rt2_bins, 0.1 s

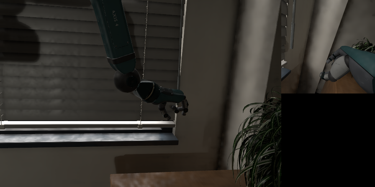R 710 213 917, 37 41 -84, 93 -15 33, 23, tips 15 21 124, 16 73 125, 6 44 74. Camera 438 -587 1166, 18 96 -21, 98 -17 6

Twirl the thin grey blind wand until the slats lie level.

0 137 145 128 130 129 132 194 128 128 128 128 128 128 128 128 128
